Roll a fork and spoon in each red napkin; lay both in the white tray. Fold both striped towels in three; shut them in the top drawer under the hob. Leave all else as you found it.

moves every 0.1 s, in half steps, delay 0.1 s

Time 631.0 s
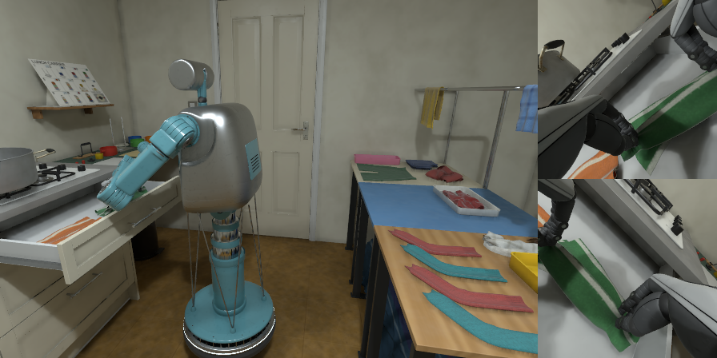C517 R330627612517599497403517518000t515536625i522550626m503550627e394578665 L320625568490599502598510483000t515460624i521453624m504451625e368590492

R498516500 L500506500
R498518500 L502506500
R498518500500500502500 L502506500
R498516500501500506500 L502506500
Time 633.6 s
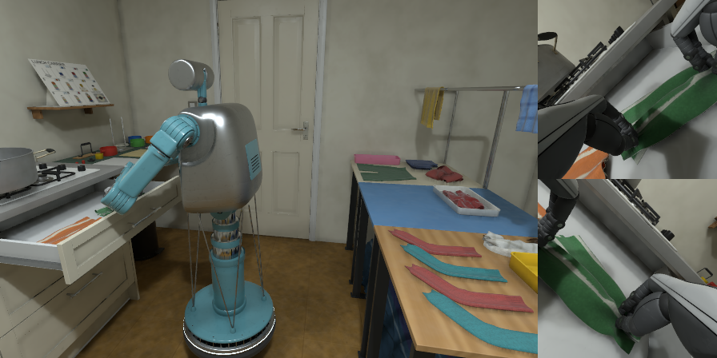C517 R329636613494600501402494518000t515536625i522550626m503550627e401584666 L323633568490599502598510483000t515460624i521453624m504451625e371593491

Rt501496499i499512500m501511498
R502504500t501490500i501517501m501516499
Rt501487501i501516500m500516500
R502502500500500502500t500491501m500509501
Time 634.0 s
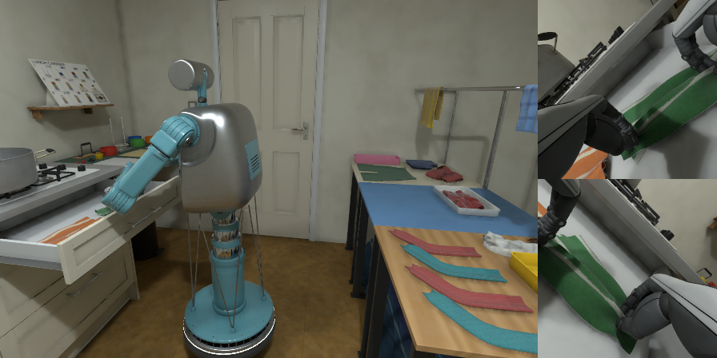C517 R329637613493600501402493518011t515534624i521560625m504559625e401585666 L323633568490599502598510483000t515460624i521453624m504451625e371593491

R502502500t500497500i500505499
R502502500500500502500i499500500
Ri500498500m500499500
R502502500500500502500
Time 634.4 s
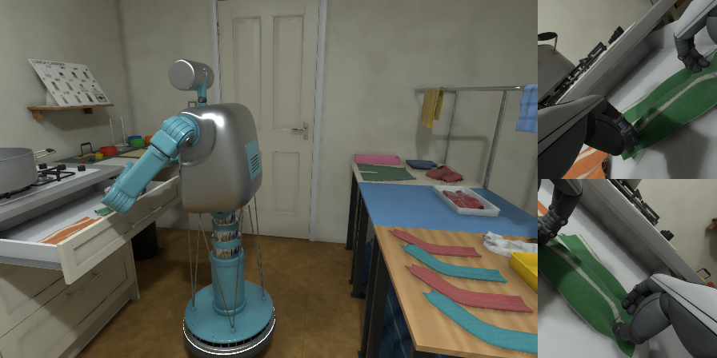C517 R330637613492600501402492518027t515526624i521570625m504568626e402585667 L323633568490599502598510483000t515460624i521453624m504451625e371593491

hold
R502502500
hold
hold
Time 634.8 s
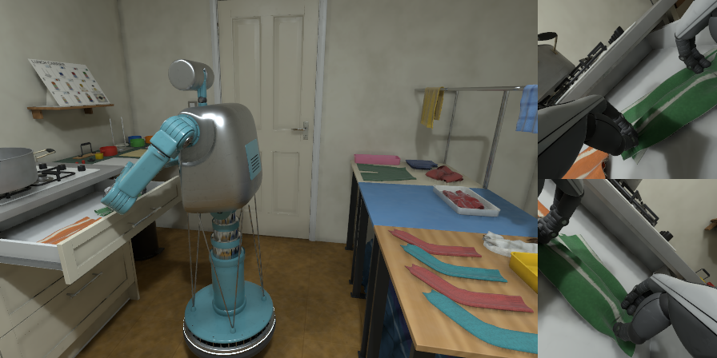C517 R330637612491600501402491518026t515527624i521568625m504567625e402585667 L323633568490599502598510483000t515460624i521453624m504451625e371593491

R500498500t500501500i500498500m500497500
R500494500t500503500m500498500
R500488498t501511498i499493499m500496499
R501484496t502519495i499489497m500494498
R504488489t502518494i499489496m500493497
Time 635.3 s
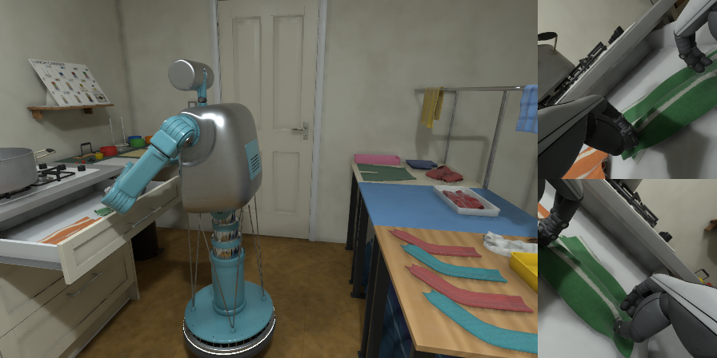C517 R330635612491600501402491518016t515533623i521563625m504564625e402585667 L323633568490599502598510483000t515460624i521453624m504451625e371593491

R507496484t501509497i500494498m500495499
R507504486500500498500t500499500i500499500m500499500
R506508491t499495502i500501501m500501501
R505514495500500498500t499495502i500502501m500501501
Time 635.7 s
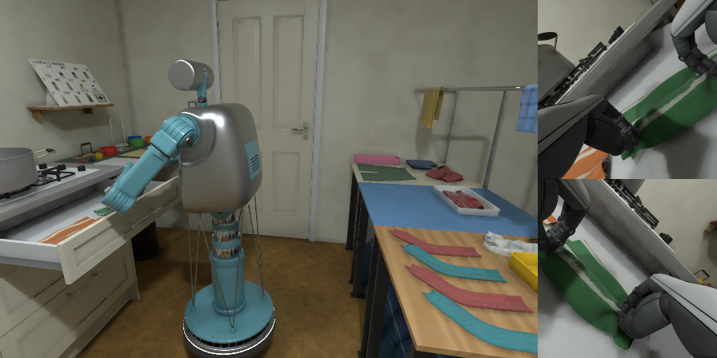C517 R331635610492600501402492518001t517542621i521557623m504559623e401586666 L323633568490599502598510483000t515460624i521453624m504451625e371593491

R502518498t499494502i500503501m500501501
R500516500
R502514500t500496501i500502501
Rt500497501
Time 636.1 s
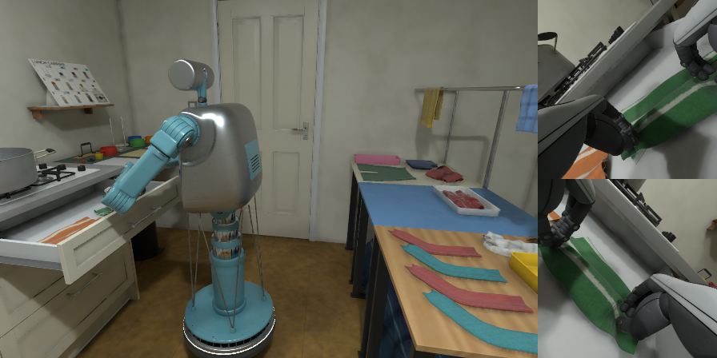C517 R332637609492600501402492518008t516537622i520560624m504560624e402587665 L323633568490599502598510483000t515460624i521453624m504451625e371593491

Rt500496501i501502501
Rm500501501
hold
Rt500496502i500502501
Rt500501500i500499500m500499500
Rt501508498i499495499m500497499
Rt501515495i499490497m500494498
Rt501515494i499490496
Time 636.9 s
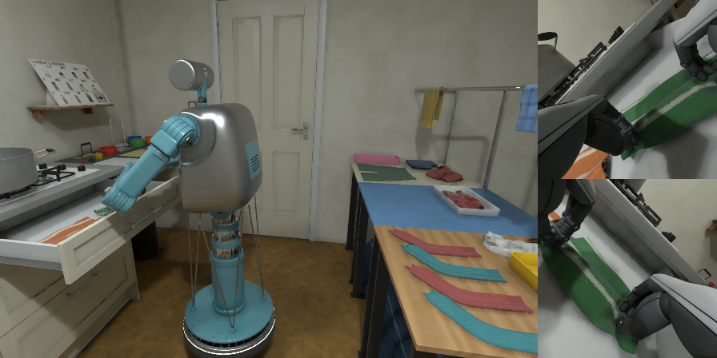C517 R332637609492600501402492518007t516537623i521559624m504559624e402587665 L323633568490599502598510483000t515460624i521453624m504451625e371593491

Rt501513495i500491496m500495498
hold
Ri500491497
hold
Rm501495499
Ri499490497
Rt501512495
Rt501513495m500495498
Ri500490496m500495498
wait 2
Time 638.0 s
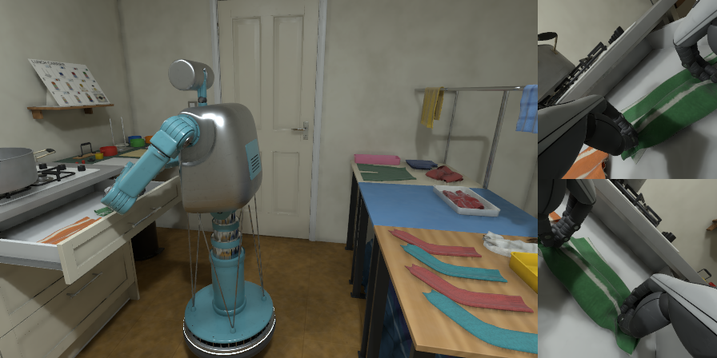C517 R332638609492600501402492518000t516542622i521557624m505556624e402587665 L323633568490599502598510483000t515460624i521453624m504451625e371593491

hold
R500504502i499490496 L498498500
R500500502 L498496500
R498492502m500495498 L498492500
R496486503e491488504 L496490501e491492498
R494480501t502513495 L496490501
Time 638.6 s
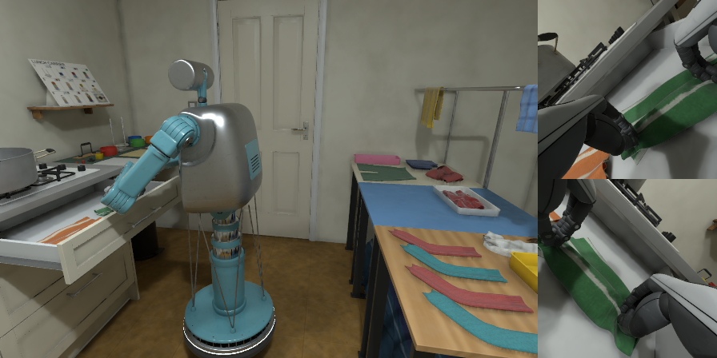C517 R332637609493600501402493518000t516542622i521557624m505556624e402587665 L322632568490599502598510483000t515460624i521453624m504451625e371593491

R494480501 L496490501
R494480501500500502500 L496490501
R494480501i500489496 L496490501
R494480501500500502500 L496490501
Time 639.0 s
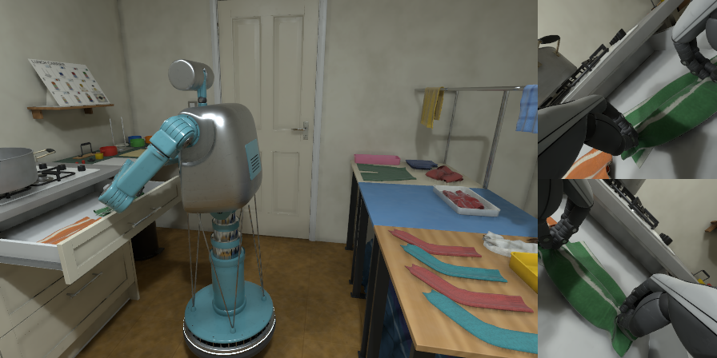C517 R330633609492600501402492518000t516542622i521557624m504556624e400584665 L321630568490599502598510483000t515460624i521453624m504451625e370592491

R494482501501500504500 L496490501
R492482502t501514495 L496490501
R492482502500500502500 L496490501
R494484499m500495499 L496492501
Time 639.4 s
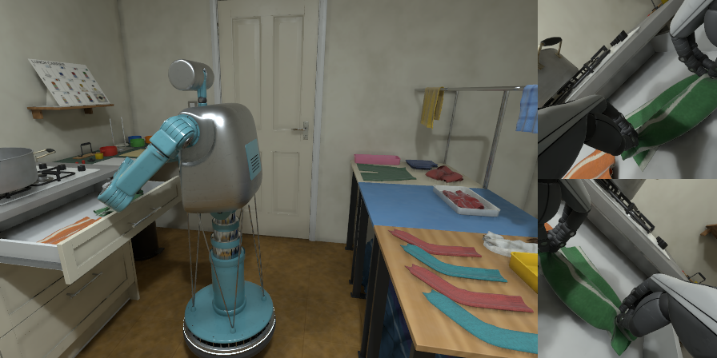C517 R329629610490599502402490518000t516542622i522556624m504555624e399583666 L321628568490599502598510483000t515460624i521453624m504451625e369591492

R496490501500500502500t501514494m500496499 L498494500
R498494500i499488496
Rm500496498
hold
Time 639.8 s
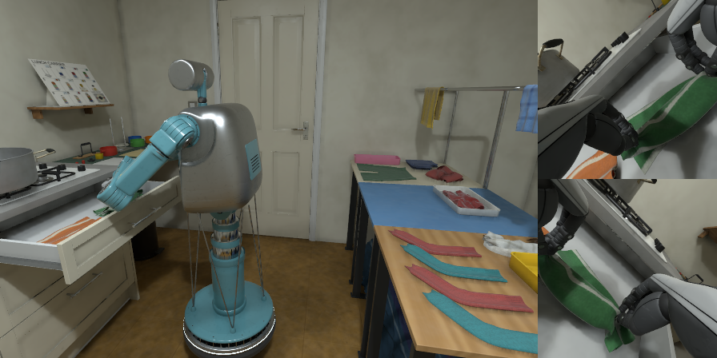C517 R328626610489599502402489518000t516543622i522557625m504553624e399583666 L320626568490599502598510483000t515460624i521453624m504451625e368591492

Rt501515494i498488495
Rm500496499
R498500500 L498498500
R496496503i499487495 L494494501
R493490504 L492488502
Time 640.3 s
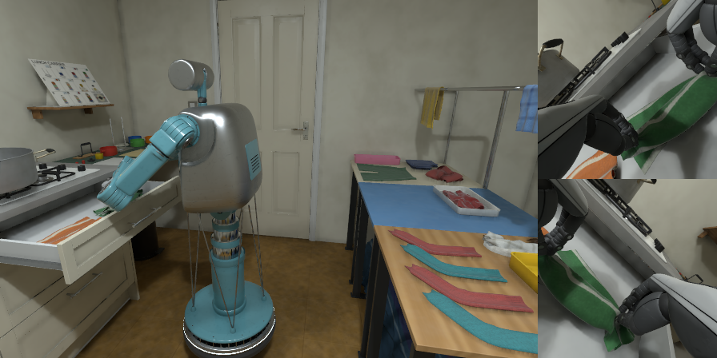C517 R328626610489599502402489518000t516543623i521556625m504552624e399583666 L320626568490599502598510483000t515460624i521453624m504451625e368591492

R489486506 L490484502
R487484507t502516493 L488482502
R486482509m501496498 L486480501
R486482509 L486480501
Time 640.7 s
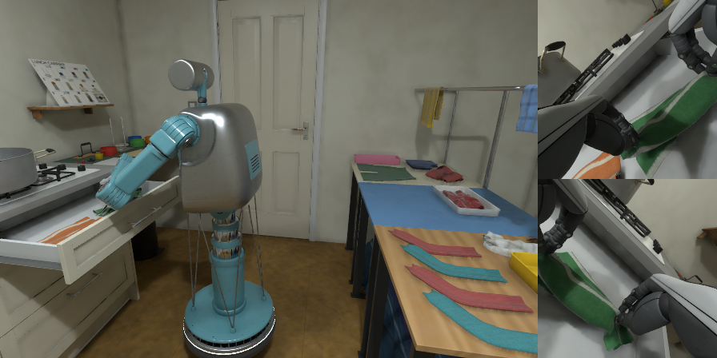C517 R326624611489599502402489517000t516543623i522556625m504552624e398581666 L318623568490599502598510483000t515460624i521453624m504451625e367589493

R487484507 L486480503
R487484507 L486482503
R487482507 L486480503
R487484507 L488482502
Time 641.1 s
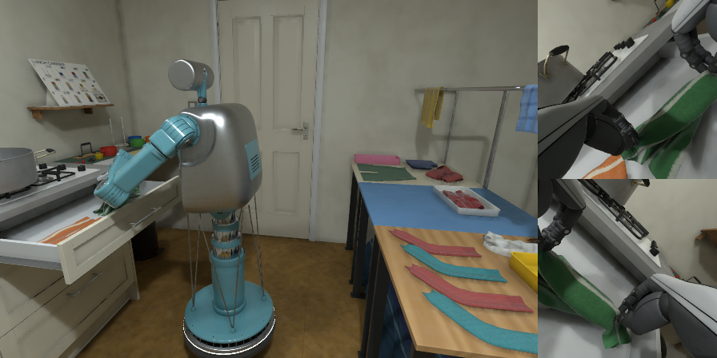C517 R323620613489599502402489518000t516543623i522556625m505552624e396579667 L315619569490599502598510483000t515460624i521453624m504451625e365587494

R491488506 L490486502
R495492503 L494492499
hold
hold
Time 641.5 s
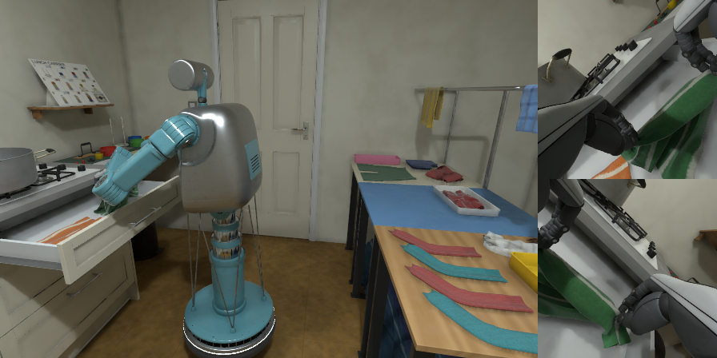C517 R321617614489599502402489518000t516543623i522556625m505552624e395578667 L313616569490599502598510483000t515460624i521453624m504451625e363586495

L500500500
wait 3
R494500501500500498500 L500502500
R489500504e492490500 L500506500
R483500506500500498500 L502508500
R481502506499500496500 L502510500
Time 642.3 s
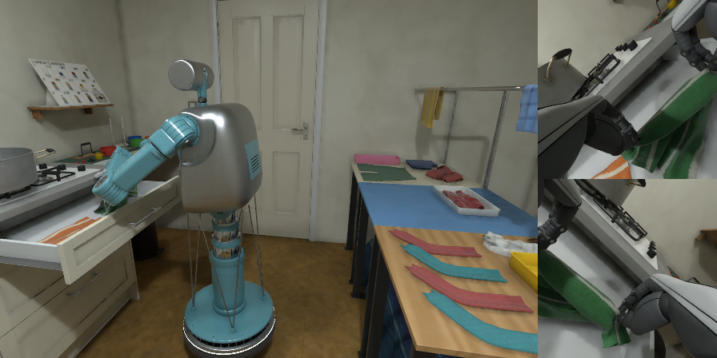C517 R320617614490599502402490518000t516543623i522556625m505552624e395577667 L313616569490599502598510483000t515460624i521453624m504451625e364586495

R478502505498500492500 L502512500
R478504505498500492500 L504512499
R484514503498500490500 L506512499
R492522502498500490500 L508512498e503500493
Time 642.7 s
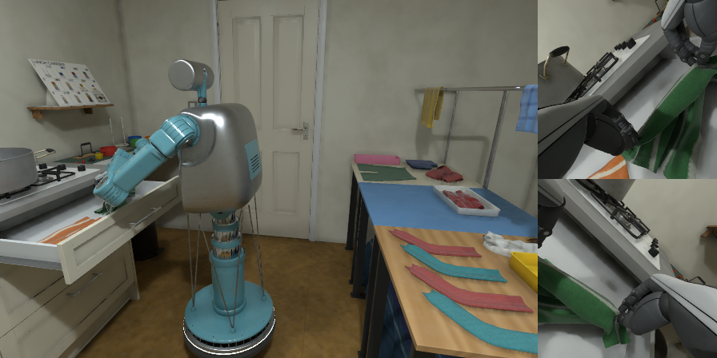C517 R316618615495600501402494518000t516543623i522556625m505552624e392575665 L314619569490599502598510483000t515460624i521453624m504451625e364587495

R500520500498500490500 L508512498
R506516499498500490500 L508510498
R514512499498500490500 L510510498
R520512498498500490500 L510508498
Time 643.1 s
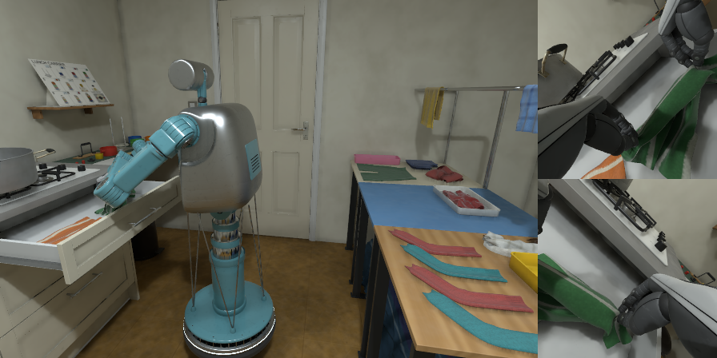C517 R315622615502600499402502518000t516543623i522556625m505552624e391576663 L315621569490599502598510483000t515460624i521453624m504451625e365588494

R524510497500500490500 L510508500
R526510497500500490500 L510508500
R526510497498500490500 L512508498
R526510497498500490500 L512510498
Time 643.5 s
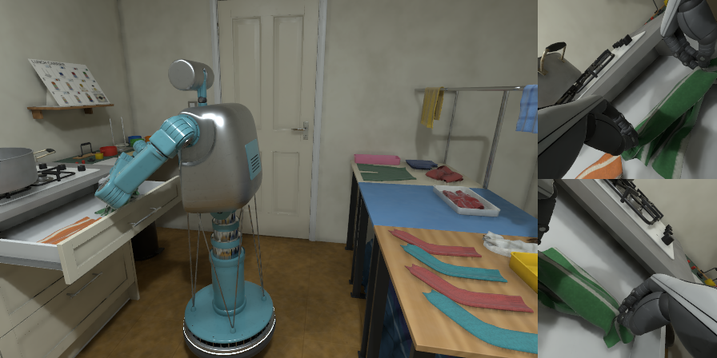C517 R320624615509600499402509518000t516543623i522556625m505552624e392576663 L317623569490599502598510483000t515460624i521453624m504451625e366589493

R526510497498500490500 L510510498
R526512497498500492500 L508510498
R524512497499500494500 L506512499
R523514495499500494500 L506512499
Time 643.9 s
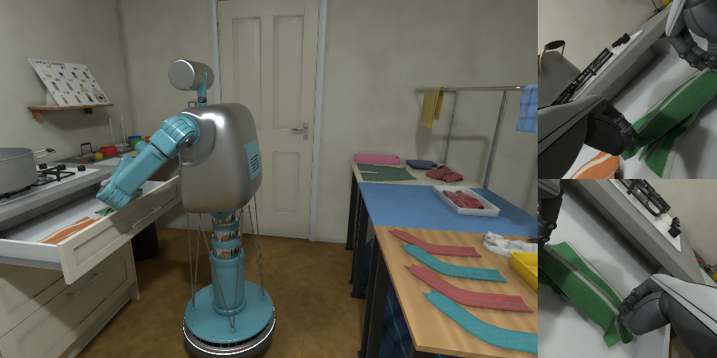C517 R326627614516599497403516518000t516543623i522556625m505552624e393578664 L319625568490599502598510483000t515460624i521453624m504451625e368590492

R516520497 L506512499
R508524500 L508512498
R504526501501500504500e507504503 L506512499
R502524500502500508500 L506512499
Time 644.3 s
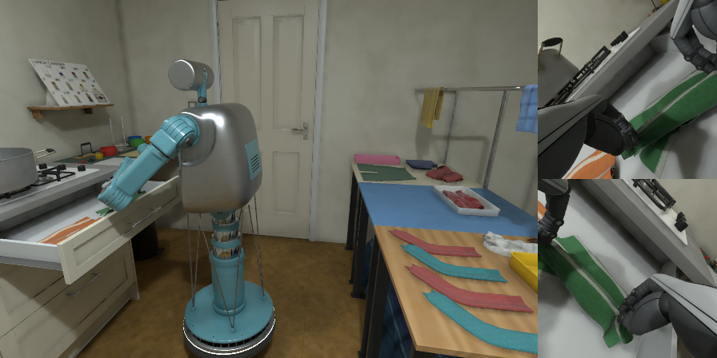C517 R330630613518598497403518517000t516543623i522556625m505552624e395580665 L321628568490599502598510483000t515460624i521453624m504451625e369591492

R500516500502500510500 L506512499
R502512500502500510500 L506514499
R502510500502500510500 L504512499
R502508500502500508500 L502510500
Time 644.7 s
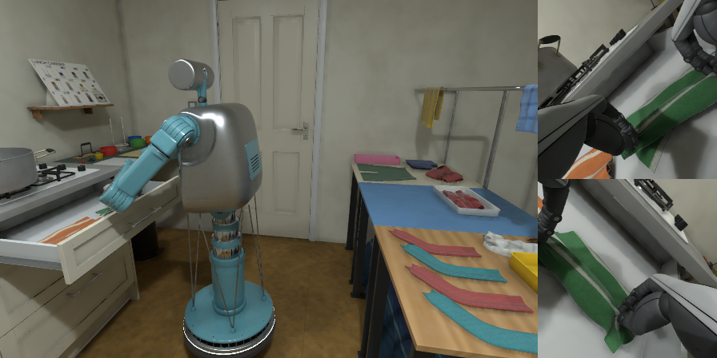C517 R330634613512599498402512518000t516543623i522556625m505552624e397581665 L322630568490599502598510483000t515460624i521453624m504451625e370592491

R502504500501500506500 L502508500
R500504500501500504500 L502506500
hold
hold
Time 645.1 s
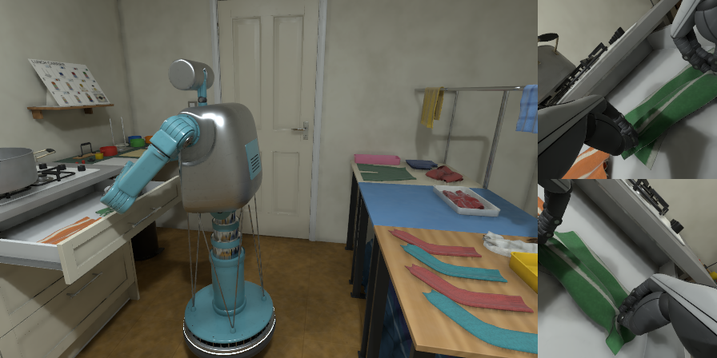C517 R330635613507600499402507518000t516543623i522556625m505552624e398582666 L323632567490599502598510483000t515460624i521453624m504451625e371593491

R502502500500500500500
hold
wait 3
R500502500500500500500t501513495i499489496m500498499
R500502500500500502500t500503498i499496498m500504500
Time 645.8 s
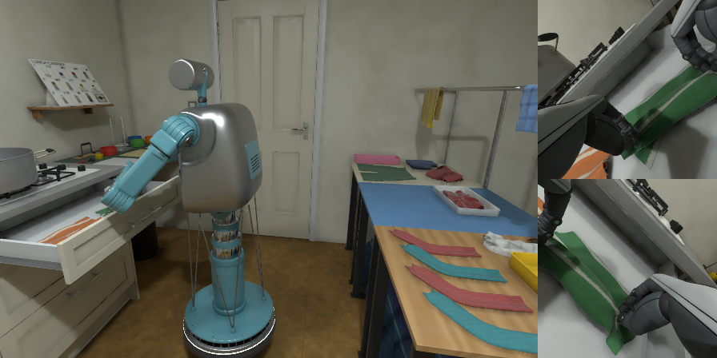C517 R330635613506600499402507518000t516543623i522556625m505552624e399582666 L323632567490599502598510483000t515460624i521453624m504451625e371593491

Rt499491501i499505500m500510501
R500502500500500502500t499486502i499508500m500512502
Rt499485502i500509500m500510501
Rt500492501
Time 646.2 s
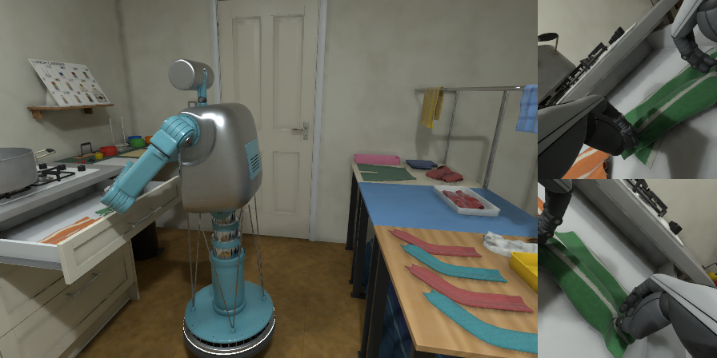C517 R330635613505600499402505518013t515534624i521561625m504562625e399582666 L323632567490599502598510483000t515460624i521453624m504451625e371593491

R500500500500500502500i500502500m500501500
hold
R502498500500500502500
R500498500500500502500
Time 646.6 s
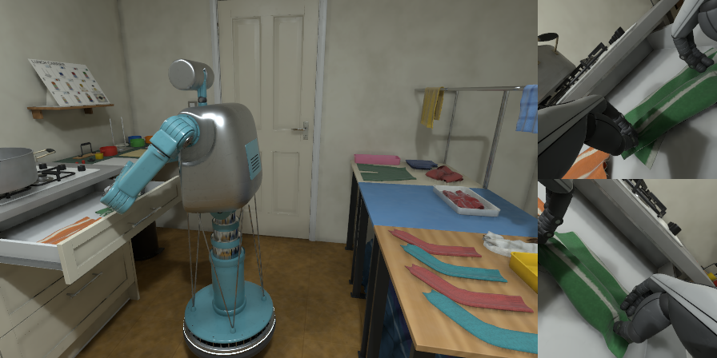C517 R330635613504600500402504518021t515529624i521565625m504564625e399583666 L323632567490599502598510483000t515460624i521453624m504451625e371593491

hold
hold
hold
R502494500500500502500
R502488500
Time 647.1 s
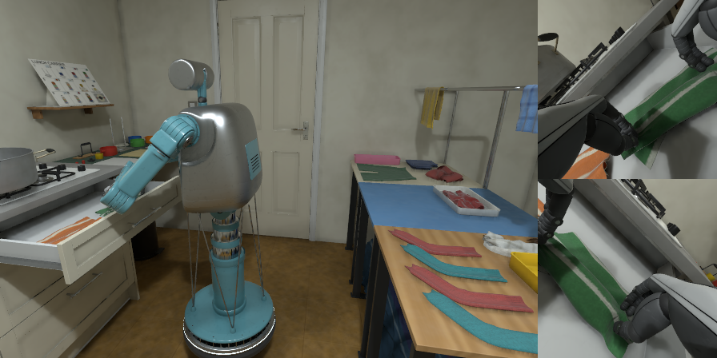C517 R330635613503600500402503518021t515529624i521565625m504564625e399583666 L323632567490599502598510483000t515460624i521453624m504451625e371593491

R500482500501500504500
R500476500501500506500
R504474499501500506500
R505474497499500506500
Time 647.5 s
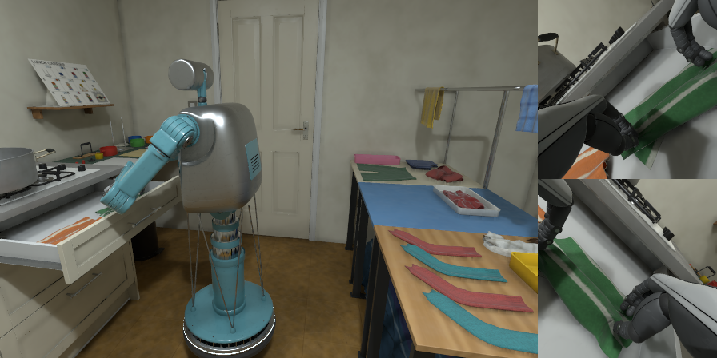C517 R330631613500600500402500518021t515529624i521565625m504564625e400582667 L323632567490599502598510483000t515460624i521453624m504451625e371593491

R509476494499500506500
R513478493501500506500
R513484493
R509490494500500502500
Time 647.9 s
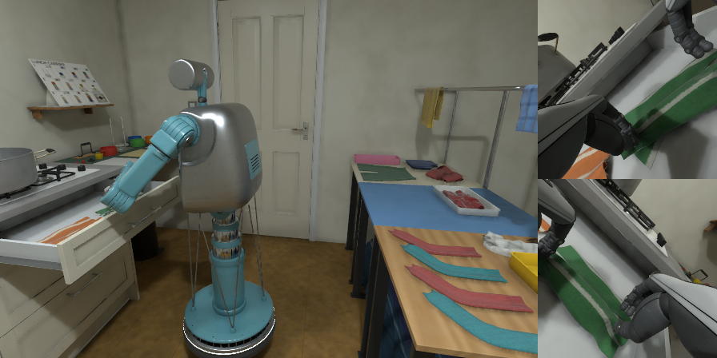C517 R332626612495600501402495518021t515529624i521565625m504564625e400582668 L323632567490599502598510483000t515460624i521453624m504451625e371593491

R505496497
hold
hold
hold
L498496500
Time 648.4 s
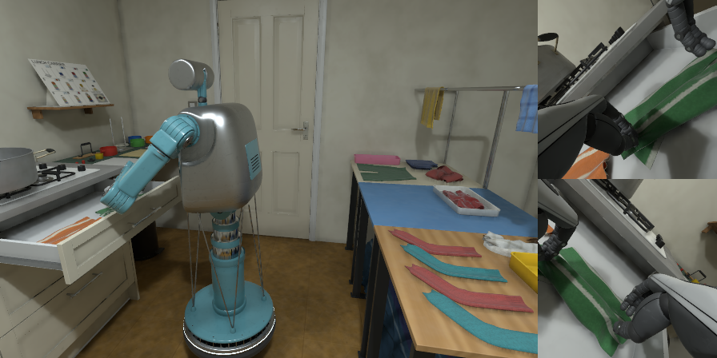C517 R333625611495600501402495518021t515529624i521565625m504564625e400582668 L323632567490599502598510483000t515460624i521453624m504451625e371593491

L496490503
L495482503
L495476503
L495474503
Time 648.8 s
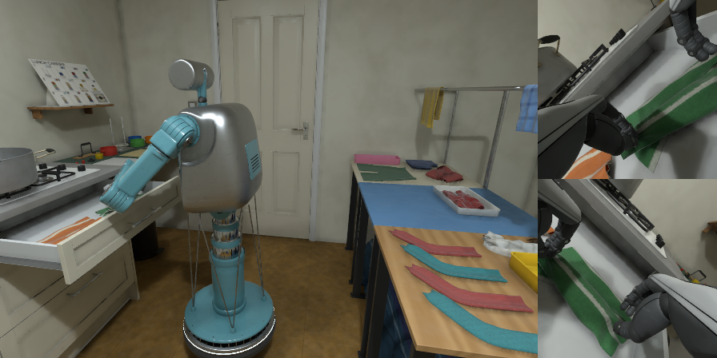C517 R333625611495600501402495518021t515529624i521565625m504564625e400582668 L322629568490599502598510483000t515460624i521453624m504451625e370592491

L495476503
L493476504e484488503
L493476504
L495480503
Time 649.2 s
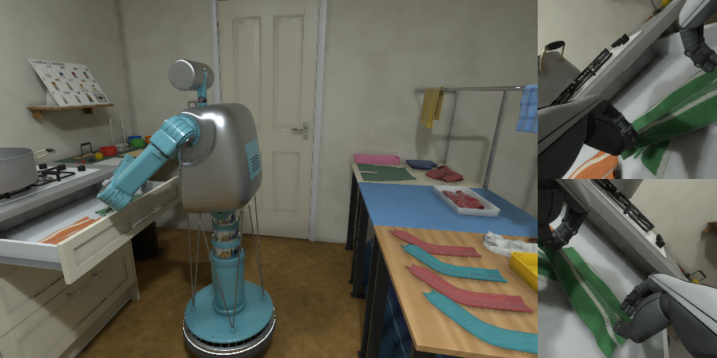C517 R333625611495600501402495518021t515529624i521565625m504564625e400582668 L320624569490599502598510483000t515460624i521453624m504451625e368590492

L496486503
hold
L500498500
hold
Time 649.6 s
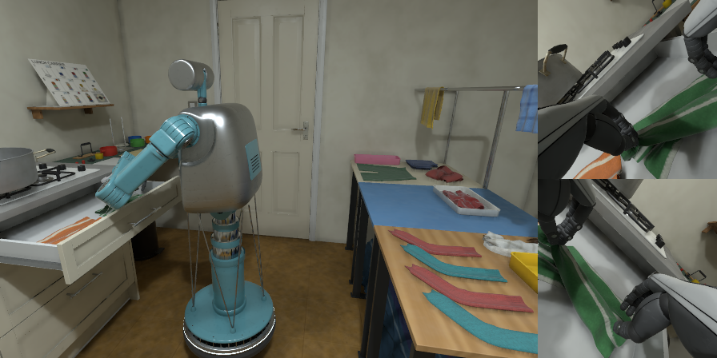C517 R333625611495600501402495518021t515529624i521565625m504564625e400582668 L320622569490599502598510483000t515460624i521453624m504451625e367589493

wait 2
R499488506
R499474513e497482513
R498460521
R498452531
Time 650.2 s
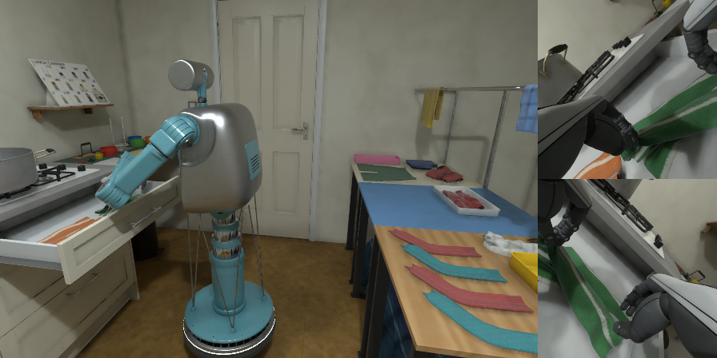C517 R333622613495600501402495518021t515529624i521565625m504564625e400580670 L320622569490599502598510483000t515460624i521453624m504451625e367589493

R500460549
R501472565
R502486575
R502492579
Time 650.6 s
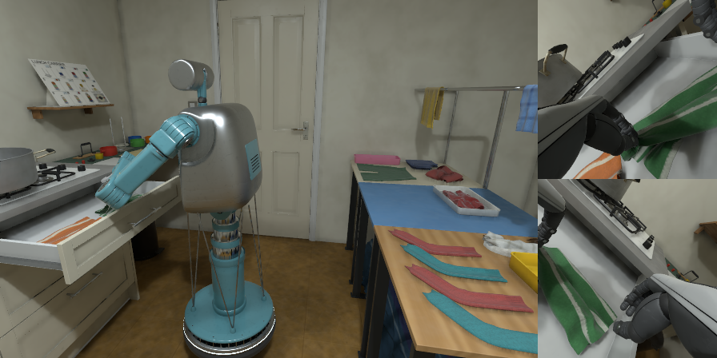C517 R333614622495600501402495518021t515529624i521565625m504564625e403575677 L320622569490599502598510483000t515460624i521453624m504451625e367589493

R504496579e544472546
R506498578e546470543
R507498580e547472539
R509500580e546474535
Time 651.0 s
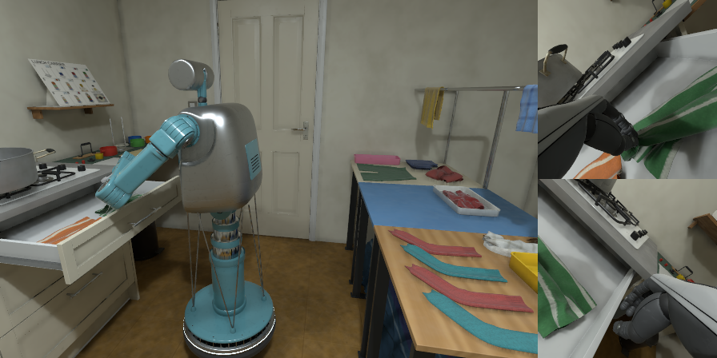C517 R334613639495600501402495518021t515529624i521565625m504564625e413570687 L320622569490599502598510483000t515460624i521453624m504451625e367589493

R509500580e545474531
R508500578e545474527
R507498572e539476522
R507500564e535478519
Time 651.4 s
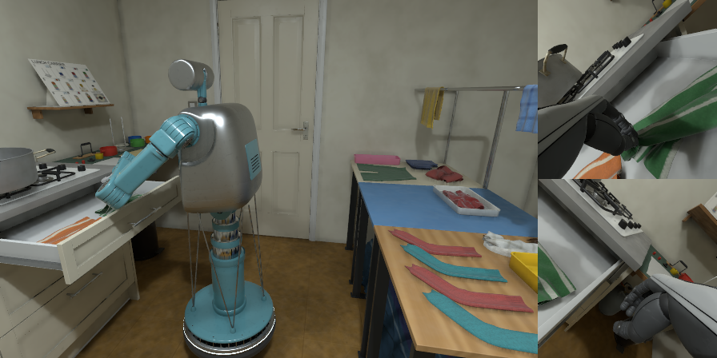C517 R335613656495600501402495518021t515529624i521565625m504564625e423564694 L320622569490599502598510483000t515460624i521453624m504451625e367589493

R506500550
R505500536
R502500518
hold
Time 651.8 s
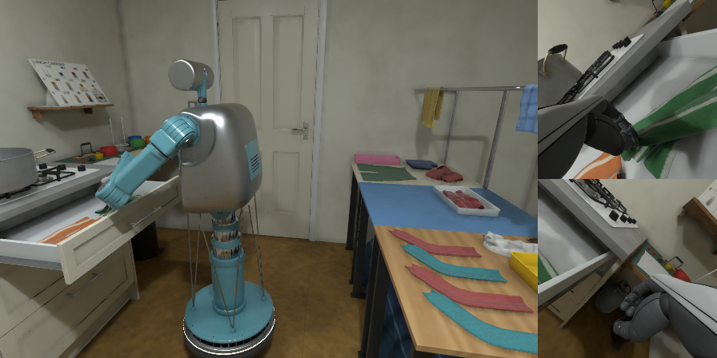C517 R337613667495600500402495518021t515529624i521565625m504564625e428560697 L320622569490599502598510483000t515460624i521453624m504451625e367589493

R500500500
R500500500
hold
R499500494t500501500i500501500
R498500480t500507498i500497499m500498499 L500502500
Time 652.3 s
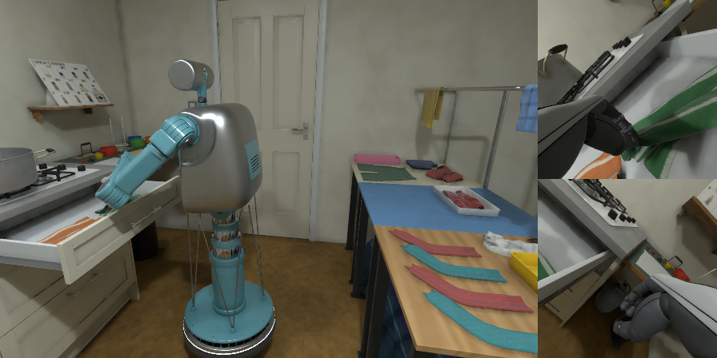C517 R337613668495600501402495518021t515529624i521565625m504564625e429560697 L320622569490599502598510483000t515460624i521453624m504451625e367589493

R496500464t500502500i500499500m500498500 L500504500
R498500449t500504500m500499500 L502506500
R497502439t501509498i500495499m500497499 L502508500
R496502431t502517494i500489497m500494498 L502508500
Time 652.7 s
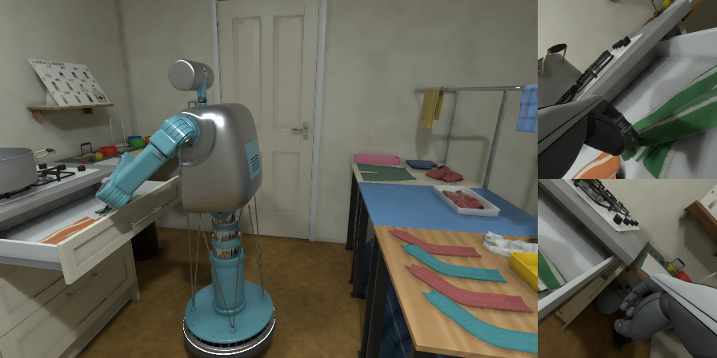C517 R336613659495600501402495518015t515533624i521564625m504563625e425562695 L320623569490599502598510483000t515460624i521453624m504451625e367589493

R495500426t500498500i500501500m499500500 L502508498
R496500423t499491502i500503501m500502501 L502508498
R496500423 L502508500
R498502425e456520466 L502510500
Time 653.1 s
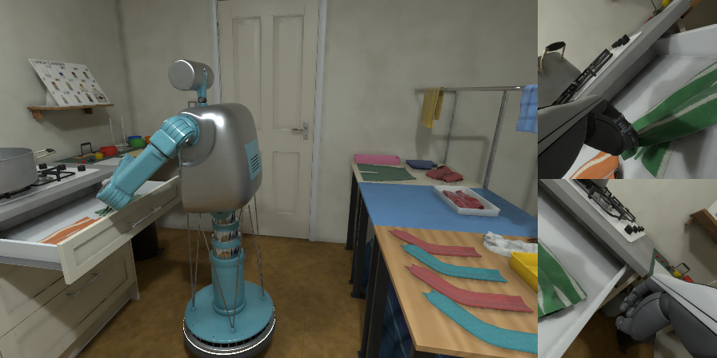C517 R335613644495600501402495518012t515535623i521561625m504561625e417568690 L320624569490599502598510483000t515460624i521453624m504451625e368590493

R498502425t500498501e456518464 L502510500
R498502425i500500501e455522460 L502508500
R498508425e456524456 L504508499
R499514427 L502508500
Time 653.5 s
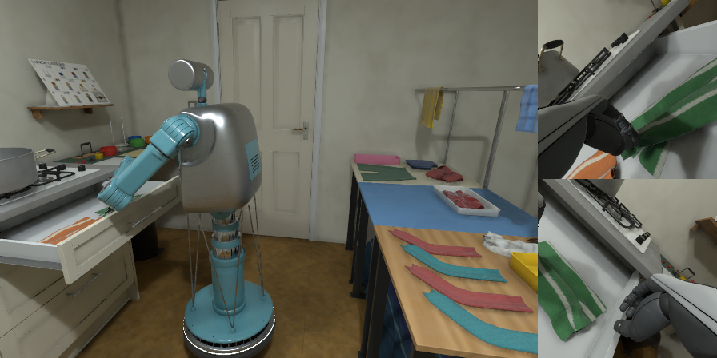C517 R335614628495600501402495518016t515531624i521562625m504562625e408573682 L321626569490599502598510483000t515460624i521453624m504451625e368591492

R501522428 L502508498
R502532432 L502508498
R503542444 L502508500
R502550463 L502508500
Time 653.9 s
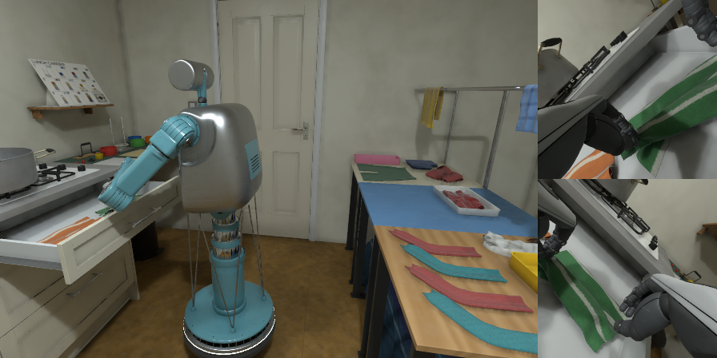C517 R335619613495600501402495518016t515531624i521562626m504562625e401579672 L321628568490599502598510483000t515460624i521453624m504451625e369591492

R504550479 L502506500
R502540489 L502504500
R501526496
R500512498 L500502500
